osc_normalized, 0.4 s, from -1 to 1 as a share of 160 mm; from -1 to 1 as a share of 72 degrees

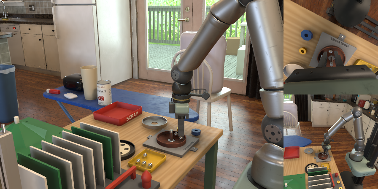R 395 -87 53, 0 0 -100, -50 86 0, 24. Base. Camera -58 817 533, 54 -78 -32, -83 -56 -2

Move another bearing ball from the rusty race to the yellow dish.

[-0.004, -0.004, -0.033, 0.003, 0.000, 0.002, 0.57, 0.000, 0.000, 0.000]
